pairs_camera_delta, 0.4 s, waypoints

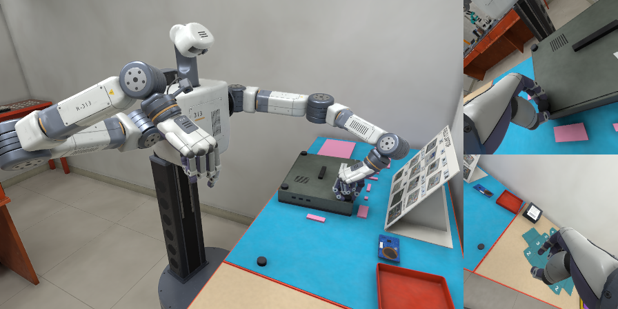R -61 50 605, 5 91 41, 86 17 -49, 15, tips 15 25 125, 15 68 125, 6 43 74, -10 41 66, -22 39 60. L 394 141 999, 5 91 42, 97 6 -24, 19, tips 14 -29 124, 24 -63 125, 6 -63 125, -10 -43 56, -22 -42 51. Base. Camera 628, -5 -91 -41

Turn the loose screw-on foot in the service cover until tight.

R: position x=+0 y=-1 z=+1 grip=-1 thumb thumb_x=+0 thumb_y=+1 thumb_z=+0 index index_x=+0 index_y=+0 index_z=+0 middle middle_x=+0 middle_y=+0 middle_z=+0 ring ring_x=+0 ring_y=+0 ring_z=+0 little little_x=+0 little_y=+0 little_z=+0 | L: position x=+0 y=+0 z=+0 rotation rx=+0.5 ry=+11.9 rz=+5.5 grip=-15 thumb thumb_x=+1 thumb_y=-25 thumb_z=-9 index index_x=-2 index_y=+11 index_z=-4 middle middle_x=+1 middle_y=+9 middle_z=-4 ring ring_x=+0 ring_y=+1 ring_z=+0 little little_x=+0 little_y=+0 little_z=+0 | base forward=+0 left=+0 turn_left=+0.0
